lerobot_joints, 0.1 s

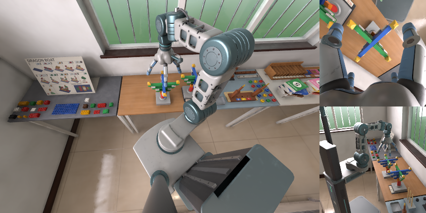R joints 86 -80 -2 107 1 75 -64, 384 -200 1050, 0 0 -100, 54 84 0, 160, tips 0 -99 155, 99 0 155, 0 99 155, -99 0 155. Torso joints 576. Base. Head -36 61. Camera -8 124 1529, 39 -29 -88, -59 -80 0
{"j1.pos": 85.6, "j2.pos": -79.7, "j3.pos": -1.8, "j4.pos": 106.8, "j5.pos": 0.7, "j6.pos": 75.0, "j7.pos": -64.2, "grip.pos": 100, "thumb_x.pos": 0.0, "thumb_y.pos": -98.8, "thumb_z.pos": 154.7, "index_x.pos": 99.2, "index_y.pos": 0.0, "index_z.pos": 155.0, "middle_x.pos": 0.0, "middle_y.pos": 99.0, "middle_z.pos": 155.4, "ring_x.pos": -98.6, "ring_y.pos": 0.0, "ring_z.pos": 154.9, "t1.pos": 575.5, "forward.pos": 0.0, "left.pos": 0.0, "turn_left.pos": 0.0, "pan.pos": -36.5, "tilt.pos": 61.1}

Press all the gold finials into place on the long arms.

{"j1.pos": 84.9, "j2.pos": -79.0, "j3.pos": -2.5, "j4.pos": 104.9, "j5.pos": 0.9, "j6.pos": 77.7, "j7.pos": -64.4, "grip.pos": 100, "thumb_x.pos": 0.0, "thumb_y.pos": -98.5, "thumb_z.pos": 154.9, "index_x.pos": 98.4, "index_y.pos": 0.0, "index_z.pos": 155.2, "middle_x.pos": 0.0, "middle_y.pos": 98.4, "middle_z.pos": 155.5, "ring_x.pos": -98.7, "ring_y.pos": 0.0, "ring_z.pos": 154.8, "t1.pos": 575.5, "forward.pos": 0.0, "left.pos": 0.0, "turn_left.pos": 0.0, "pan.pos": -36.4, "tilt.pos": 61.1}
